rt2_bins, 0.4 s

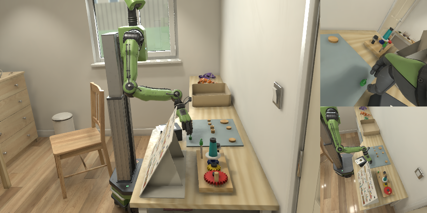R 414 -475 65, 7 2 -100, 33 -95 0, 30, tips 15 25 124, 23 69 126, 6 69 125, -10 40 66. Base. Camera 442 -1955 737, -12 94 -32, 99 10 -6

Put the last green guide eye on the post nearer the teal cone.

0 129 129 126 129 128 132 176 128 128 128 128 128 128 128 128 128 128 128 128 128 128 128
